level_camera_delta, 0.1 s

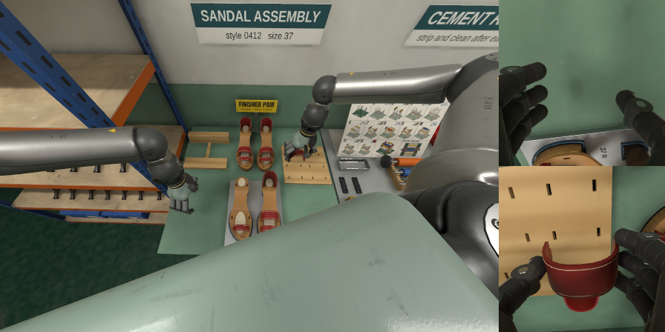R 210 596 425, -1 100 1, -100 -1 3, 65, tips 0 -42 145, 23 38 147, 0 41 147, -23 34 147. L -226 606 231, -1 100 0, 27 0 96, 65, tips 0 42 145, 23 -41 146, 0 -41 147, -23 -41 147. Base. Head -19 58. Camera 703, 0 85 53, 100 0 0

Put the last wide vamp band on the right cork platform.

R477457477499500500485t500503500i500497500m500495500r500502500 L500500500500500500501t500501500i500500500m500500500 B500500500
